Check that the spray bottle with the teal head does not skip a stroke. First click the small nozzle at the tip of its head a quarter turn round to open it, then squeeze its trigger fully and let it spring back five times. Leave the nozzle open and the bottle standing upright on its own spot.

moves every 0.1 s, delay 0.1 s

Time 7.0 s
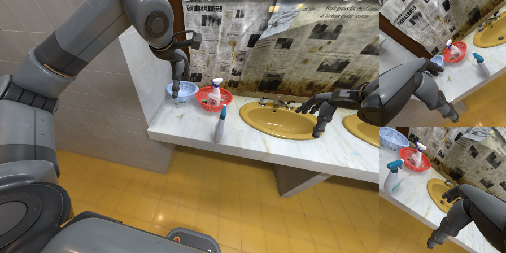C546 R601574326500600500523500597096t517487622i529606624m506607625r482607621e628550219 L491554348499600500477500403096t517513622i529394623m506393625r482393621e406542308

hold
Rm500498500
Rm500481499r501490501
Rm500456486r504458495
Ri500499500m500446464r505437468
Rm500460458r503450449
Rm500483470r501479455
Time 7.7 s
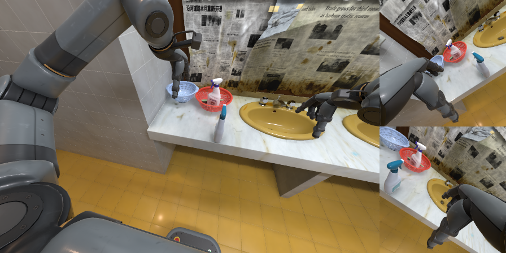C546 R601574326500600500523500597073t517487622i529605624m506548591r487543590e628550219 L491554348499600500477500403096t517513622i529394623m506393625r482393621e406542308

hold
Rm500499494r500500493
Rm500500496
R500502500m500500497r500500499 L500502500
R500506500e500506500 L500506500e500506500
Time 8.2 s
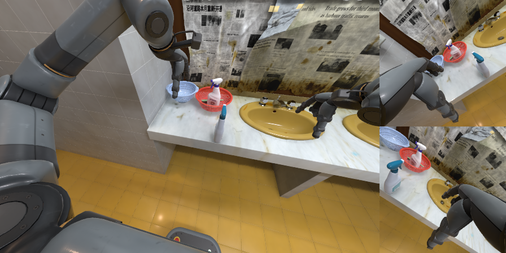C546 R601574326500600500523500597071t517487622i529605624m506544576r487540567e628550219 L491554348499600500477500403096t517513622i529394623m506393625r482393621e406542308

R500513500e500514500 L500513500e500513500
R500519500e500520500 L500519500e500520500
R500523500e500523500 L500523500e500523500
R500528500e500524499 L500528500e498524499
R500524500e500521499 L500524500e499521499
